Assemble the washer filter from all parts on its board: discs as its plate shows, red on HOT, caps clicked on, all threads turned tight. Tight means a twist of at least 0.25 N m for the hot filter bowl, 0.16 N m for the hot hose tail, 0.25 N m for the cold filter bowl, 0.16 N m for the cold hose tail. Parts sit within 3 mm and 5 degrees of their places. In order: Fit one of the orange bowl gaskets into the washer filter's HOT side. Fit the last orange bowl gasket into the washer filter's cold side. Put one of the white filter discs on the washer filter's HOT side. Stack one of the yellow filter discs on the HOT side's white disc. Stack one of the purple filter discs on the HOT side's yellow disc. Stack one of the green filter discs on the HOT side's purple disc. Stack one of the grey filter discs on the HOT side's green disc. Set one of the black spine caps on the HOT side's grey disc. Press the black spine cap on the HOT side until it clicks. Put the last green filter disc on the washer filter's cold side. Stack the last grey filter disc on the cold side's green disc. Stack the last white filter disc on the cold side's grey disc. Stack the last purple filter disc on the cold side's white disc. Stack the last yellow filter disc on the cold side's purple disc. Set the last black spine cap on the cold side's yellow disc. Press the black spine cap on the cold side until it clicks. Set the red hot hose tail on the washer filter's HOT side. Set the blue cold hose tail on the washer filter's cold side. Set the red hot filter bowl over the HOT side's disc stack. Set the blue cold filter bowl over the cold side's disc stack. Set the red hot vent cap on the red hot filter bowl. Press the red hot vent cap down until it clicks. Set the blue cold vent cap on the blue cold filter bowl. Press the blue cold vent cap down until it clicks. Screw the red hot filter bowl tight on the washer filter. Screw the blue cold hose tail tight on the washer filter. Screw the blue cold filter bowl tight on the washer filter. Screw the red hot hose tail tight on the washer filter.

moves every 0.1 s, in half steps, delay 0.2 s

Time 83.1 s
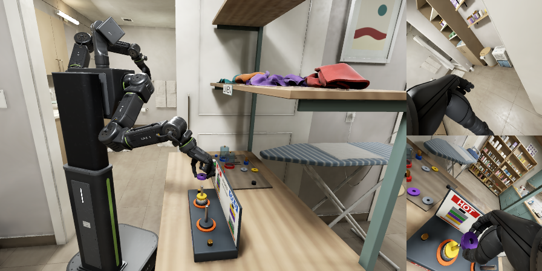C515 R498586413500600500600500500029t512516604i520557605m504557606r492536547l482535542e409560439 L395503611500600500469500405080t513510603i518411604m503410605r489410602l476412586e313451578

R501542503
R499532502
R498524499
R498520499
R498520499
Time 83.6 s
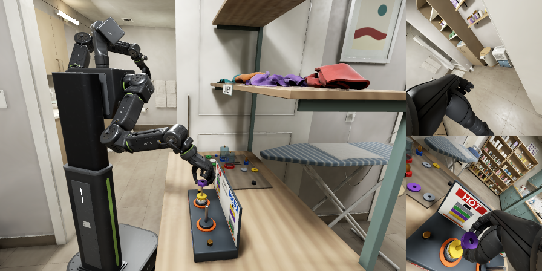C515 R499594414500600500600500500029t512516604i520557605m504557606r492536547l482535542e409562442 L395503611500600500469500405080t513510603i518411604m503410605r489410602l476412586e313451578

R498528499
R500534500e506522519
R499538502e509524522
R499540502
R499534502
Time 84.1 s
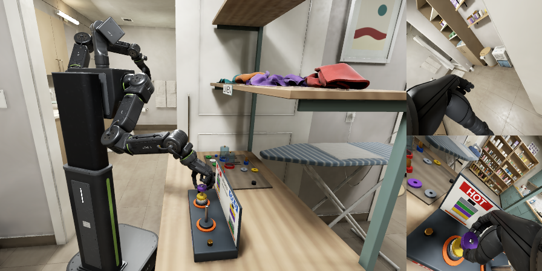C515 R498599413500600500600500500029t511515604i520557605m504557606r492536547l482535542e410565444 L395503611500600500469500405080t513510603i518411604m503410605r489410602l476412586e313451578

R500526500t503523494
hold
R498506499
hold
hold
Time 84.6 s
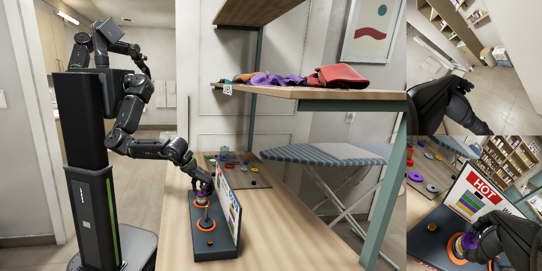C515 R499605414500600500600500500029t512515604i520557605m504557606r492536547l482535542e411567446 L395502611500600500469500405080t513510603i518411604m503410605r489410602l476412586e313451578

Rt502518496i499492498m500491497
Rt501506499i500497499m500497499
Rt500499500i500501500m500501500
R499500502t500499500i500501500
R499490504500496500500t500499500i500502500m500502500
R495480509500492500500t500498500i500502500m500502500e501504504
R490468524500484500500t500495500i500507500m500507500r500500501l500499501e500510513
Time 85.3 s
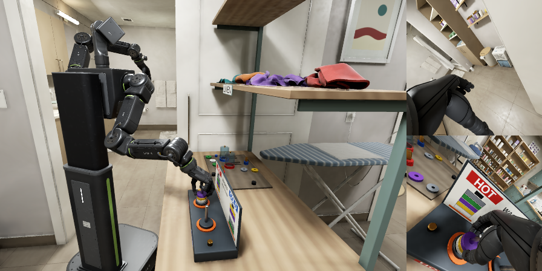C515 R498605414500600500600500500033t512513604i520559605m504559606r492536547l482535542e410567446 L395503611500600500469500405080t513510603i518411604m503410605r489410602l476412586e313451578

R482464545500476500500t501491500i500512500m500513500r500499504l500499503e498520525
R480466578500466500500t501488500i500516500m501516499r500499503l500498505e486520527
R478474607500458500500i500513500m501513499r500499506l500500504
R483482629502454501500t500495500i500508500l500500502
R489492642502454501500l500500501
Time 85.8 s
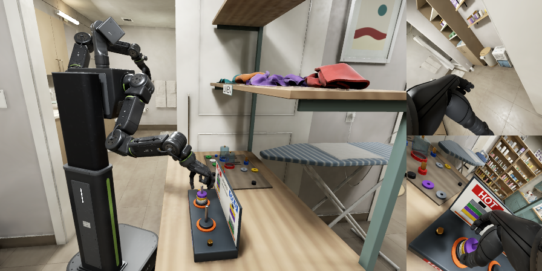C515 R496599422500600499599500514057t512503605i520573605m505573606r492535550l482533546e409570450 L395503611500600500469500405080t513510603i518411604m503410605r489410602l476412586e313451578

R500500648502456501500r500500502l501499503e483508518
R505506650502458501500e487494495
R513510651502462501500e495478473
R515512651502464501500e505466455
R518514650503466499500e523462446
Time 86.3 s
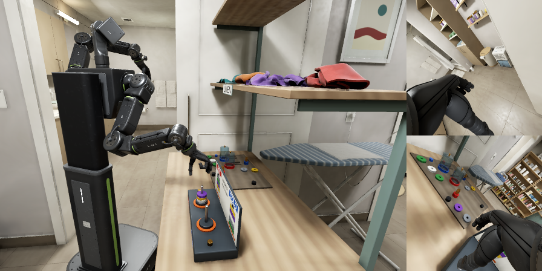C515 R495599450500600499590500543065t512500604i520578605m505578605r492534555l482533550e405570452 L395503611500600500469500405080t513510603i518411604m503410605r489410602l476412586e313451578

R518516650503466499500e543466449
R520518651504468499500e559486472
R522518650502470501500e572506495
R524518650502472501500e584512502
R524518650502474501500e593516511
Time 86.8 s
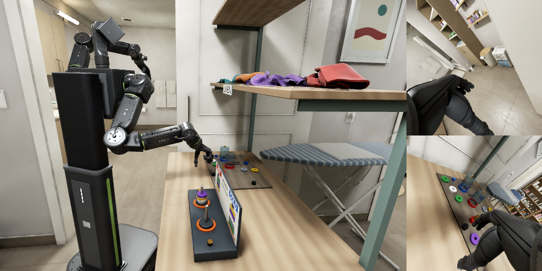C515 R499602479500600499578500562065t512500604i520578605m505578605r492534555l482533550e413566444 L395502611500600500469500405080t513510603i518411604m503410605r489410602l476412586e313451578

R525518648503476499500e602508510
R523520648503478499500e603514527
R524520646503478499500e599522545
R522522645500480500500
R519522646500480500500
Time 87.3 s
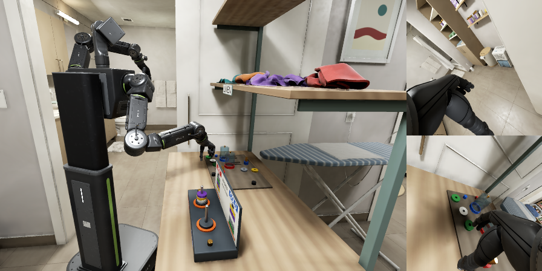C515 R504606509500600500566500575065t512500604i520578605m505578605r492534555l482533550e433569448 L396503611500600500469500405080t513510603i518411604m503410605r489410602l476412586e313451578

R516522643501482498500
R512520629501484498500
R509518609501486498500
R503514582501486498500
R499512557503488499500
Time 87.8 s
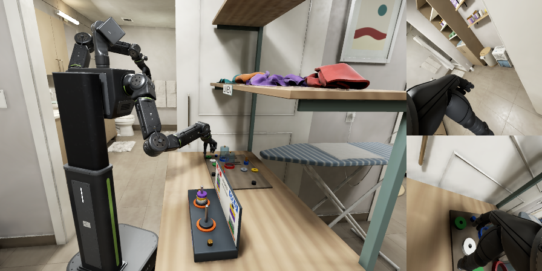C515 R508611537500600500556501583065t512500604i520578605m505578605r492534555l482533550e448575464 L396503612500600500469500405080t513510603i518411604m503410605r489410602l476412586e313451578

R499506534
R497504516502494501500
hold
hold
hold
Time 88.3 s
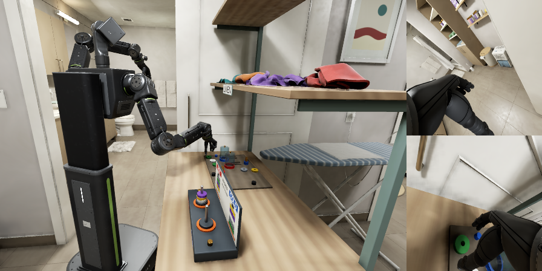C515 R509613546500600500551500586065t512500604i520578605m505578605r492534555l482533550e451576468 L396503611500600500469500405080t513510603i518411604m503410605r489410602l476412586e313451578

hold
hold
R499498497
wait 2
R497512497t501505500i500495500m500495500
R497526497
R497534497m500495500
R496534499t500505500i500495500m500495500
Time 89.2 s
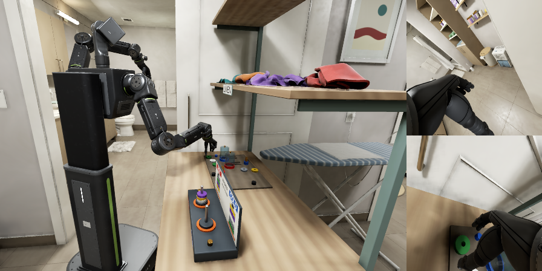C515 R509614546500600500550500586059t513503605i520575605m505575605r492534555l482533550e451576468 L396503611500600500469500405080t513510603i518411604m503410605r489410602l476412586e313451578

R498528499t500505500i500495500m500495500
R498522499t500505500i500495500m500495500
Rt500504500i500495500m500495500
Rt500504500i500495500m500495500
Rt500504500i500495500m500495500
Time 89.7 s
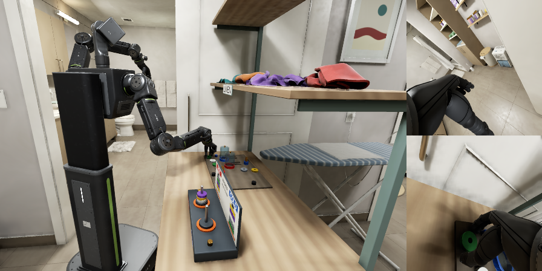C515 R509620546500600500550500586046t513509605i520568605m505568605r492534555l482533550e450576469 L396503611500600500469500405080t513510603i518411604m503410605r489410602l476412586e313451578

Rt500504500i500495500m500495500
Rt500504500i500495500m500495500
Rt500504500i500495500m500495500
Rt500504500i500495500m500495500
Rt500499500i500494500m501500500
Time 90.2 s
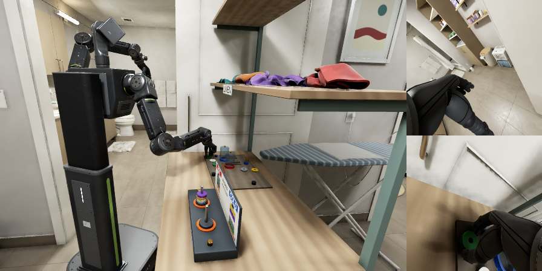C515 R509621546500600500550500586033t513514605i520560605m505560605r492534555l482533550e450576469 L396503611500600500469500405080t513510603i518411604m503410605r489410602l476412586e313451578

Rt500505499i500498499m500499499
Rt501514497i499495498m500495498r500500498l500500498
R497494497t502523495i499492498m499491497
R498486495500502500500t502516497i499493498m500493498r500500497
R495474483500506500500t501515497i499491498m500493498l501500498
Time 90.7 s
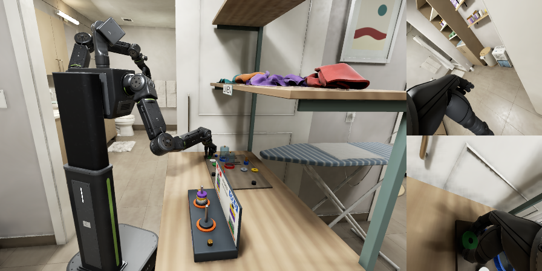C515 R509620546500600500550500586030t513516604i520559605m505559605r492534554l482533549e450576469 L396503611500600500469500405080t513510603i518411604m503410605r489410602l476412586e313451578

R493464466498510499500t501515497m500492498r500500498
R489460439500516500500t501516497r500500498l501500498
R484460412500522500500i498490498r500500498l500500498
R481462390500526500500t502519495i498489497m500491497r500500498e433488437
R477464376500530500500t502522494i498489497r500500498l500500498
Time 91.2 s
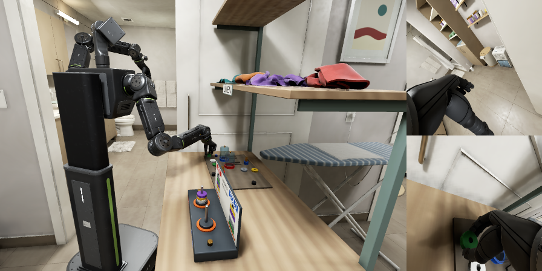C515 R507614538500600500557500582029t513516604i520558605m505558605r492534551l483533546e446575463 L396503612500600500469500405080t513510603i518411604m503410605r489410602l476412586e313451578

R476468369498530499500t502523494i499488497m500490497r500500498
R475472364498532499500t502522494l500501499
R474472362498532499500r499501498l500501499e425448417
R474474362500532500500e427438418
R474472362500530500500e426436426
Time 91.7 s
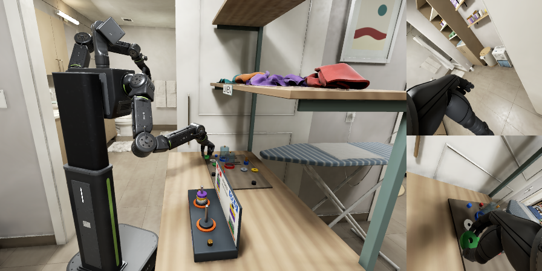C515 R503608513500600500573500569029t512517604i521558605m506558605r492534548l482534544e430570449 L396503611500600500469500405080t513510603i518411604m503410605r489410602l476412586e313451578

R476472362500530500500e417452452
R478472361500530500500e414458468
R478472361498530499500
R480472362498528499500
R482472363498528499500e439434462
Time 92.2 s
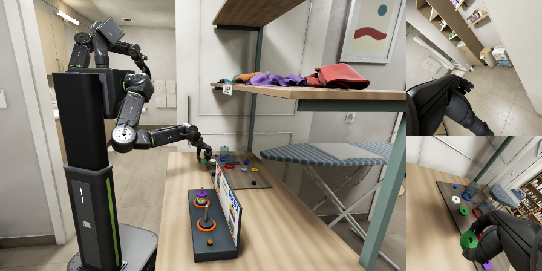C515 R499603486500600501585500552029t512517604i521558605m506558605r491535548l482534543e414560438 L395503611500600500469500405080t513510603i518411604m503410605r489410602l476412586e313451578

R484472363500528500500e454410450
R486470362500528500500e459410454
R488470363500528500500e460434474
R491468361500528500500e463462491
R493468362500528500500e470484502
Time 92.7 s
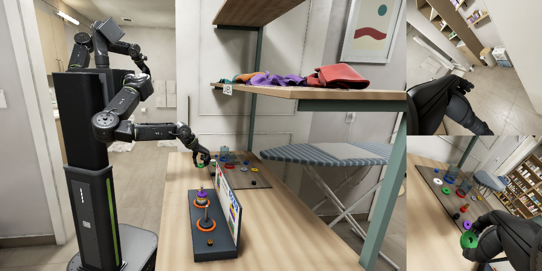C515 R496597458500600500594500535029t512517604i521558605m506558605r491535548l482534543e404545430 L395503611500600500469500405080t513510603i518411604m503410605r489410602l476412586e313451578

R495466363498528499500t503522494m499490496r500501499l500501499e478490503
R498466364498528499500e489494501
R502466365498528499500e501494496
R508468374498526499500e513504498
R511470389499524502500e522520503
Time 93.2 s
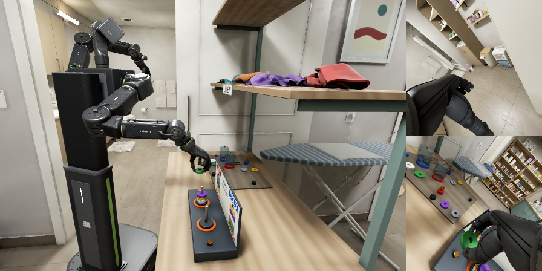C515 R496591431500600500599500516028t513517604i521558605m505558605r491535547l482535543e399542430 L395503611500600500469500405080t513510603i518411604m503410605r489410602l476412586e313451578

R510476415499522502500e525530509
R508484439500518500500e520530509
R506490464498514499500e516526510
Re511524510
R501498492498506499500
